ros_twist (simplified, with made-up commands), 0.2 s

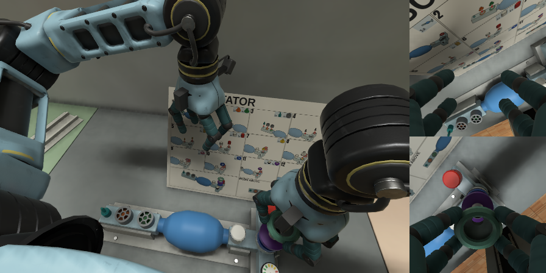R 263 -47 186, 0 0 -100, -51 -86 0, 32, tips 19 -23 130, 19 25 131, -19 25 131, -19 -25 130. L 362 152 221, 0 0 -100, -30 -96 0, 49, tips 18 32 131, 19 -33 131, -19 -33 131, -19 33 131. Base. Camera 123 33 528, 58 27 -77, 42 -91 0

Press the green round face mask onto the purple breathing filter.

right_twist: {linear: {x: 0.001, y: 0.001, z: -0.038}, angular: {x: 0.00, y: 0.00, z: 0.00}}
right_gripper: {position: 0.017}
right_thumb: {thumb_x: 0.000, thumb_y: 0.000, thumb_z: 0.000}
right_index: {index_x: 0.000, index_y: 0.000, index_z: 0.000}
right_middle: {middle_x: 0.000, middle_y: 0.000, middle_z: 0.000}
right_ring: {ring_x: 0.000, ring_y: 0.000, ring_z: 0.000}
left_twist: {linear: {x: 0.000, y: 0.000, z: 0.000}, angular: {x: 0.00, y: 0.00, z: 0.00}}
left_gripper: {position: 0.049}
left_thumb: {thumb_x: 0.000, thumb_y: 0.000, thumb_z: 0.000}
left_index: {index_x: 0.000, index_y: 0.000, index_z: 0.000}
left_middle: {middle_x: 0.000, middle_y: 0.000, middle_z: 0.000}
left_ring: {ring_x: 0.000, ring_y: 0.000, ring_z: 0.000}
cmd_vel: {linear: {x: 0.000, y: 0.000}, angular: {z: 0.00}}
